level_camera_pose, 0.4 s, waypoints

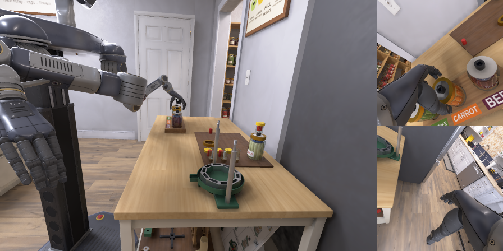R -280 197 314, 0 100 0, 87 0 -49, 96, tips 15 -12 123, 21 106 124, 4 106 125, -13 107 122, -28 104 102. L -75 261 1354, 0 100 0, -100 0 -10, 83, tips 16 3 124, 24 -96 125, 7 -96 125, -10 -41 63, -21 -39 57. Base. Camera 406, 1 28 96, 100 -5 0
R430549329500600500587500451096t500500500i500500500m500500500r500500500l500500500 L481565588500600500400500490083t500500500i500500500m500500500r500500500l500500500 B500500500

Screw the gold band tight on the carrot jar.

L481565588500600500436500423083i500499500r500501502l500500501
